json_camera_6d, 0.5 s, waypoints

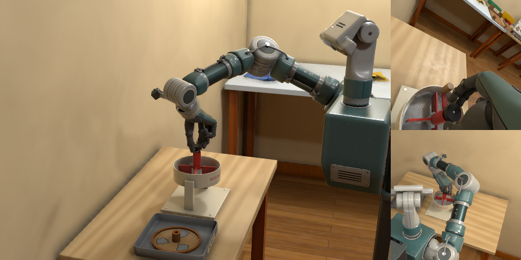R 5 47 1699, -1 94 34, 59 -27 76, 31, tips 15 24 124, 23 70 125, 6 70 125, -10 40 65, -21 39 59. Base. Camera 826, 0 -94 -35
{"arm": {"position": [0.005, 0.047, 1.699], "rotation": [-0.806, -0.211, 0.553, 0.592, -0.272, 0.759], "gripper": 0.031, "thumb": [0.015, 0.024, 0.124], "index": [0.023, 0.070, 0.125], "middle": [0.006, 0.070, 0.125], "ring": [-0.010, 0.040, 0.065], "little": [-0.021, 0.039, 0.059]}, "base": [0.000, 0.000, 0.000]}

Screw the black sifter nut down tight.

{"arm": {"position": [0.007, 0.046, 1.698], "rotation": [-0.967, 0.082, -0.239, -0.253, -0.334, 0.908], "gripper": 0.031, "thumb": [0.014, 0.023, 0.124], "index": [0.023, 0.070, 0.125], "middle": [0.006, 0.069, 0.125], "ring": [-0.010, 0.041, 0.066], "little": [-0.021, 0.040, 0.059]}, "base": [0.000, 0.000, 0.000]}
